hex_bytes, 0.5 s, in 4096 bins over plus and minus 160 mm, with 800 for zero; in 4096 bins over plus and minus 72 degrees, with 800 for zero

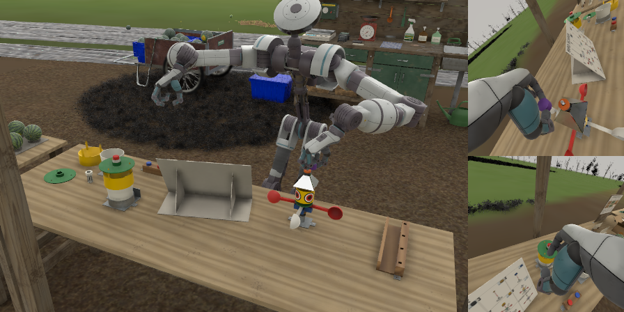R -286 631 1753, 12 93 -35, -95 0 -32, 20, tips 24 30 133, 25 87 135, 8 54 93. L 333 791 1468, 0 100 1, 94 0 35, 13, tips 24 -35 133, 26 -80 135, 9 -56 78. Base. Camera 1085, 1 45 89, 100 -1 0

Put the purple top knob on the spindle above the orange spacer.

800800800800800800D3D8008008008008008008008008008FD805830800800800FFF800800800800800800800800800800800800
